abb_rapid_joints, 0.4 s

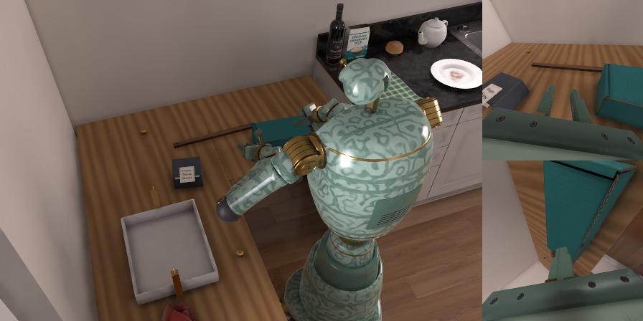R joints 52 20 -69 122 48 -99 1, 453 28 170, 62 38 -68, -67 -19 -72, 0. L joints 14 53 -45 137 6 -94 87, 445 276 146, 88 19 -43, 7 -95 -29, 30. Torso joints 345. Base. Camera -820 810 1467, 65 -26 -72, -40 -92 -2
T_ROB_R: MoveAbsJ [51.9,20.0,-68.7,121.9,47.7,-99.2,1.0], vmax, fine, tool0;
T_ROB_R: g_MoveTo 0.0;
T_ROB_L: MoveAbsJ [13.6,53.4,-44.9,136.9,6.2,-93.5,86.6], vmax, fine, tool0;
T_ROB_L: g_MoveTo 30.3;
Set_torso [344.6];
Set_base [0.0,0.0,0.0];

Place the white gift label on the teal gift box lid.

T_ROB_R: MoveAbsJ [59.6,32.4,-67.0,121.9,61.0,-82.2,-28.1], vmax, fine, tool0;
T_ROB_L: MoveAbsJ [16.7,47.6,-39.5,132.0,23.7,-121.7,76.2], vmax, fine, tool0;
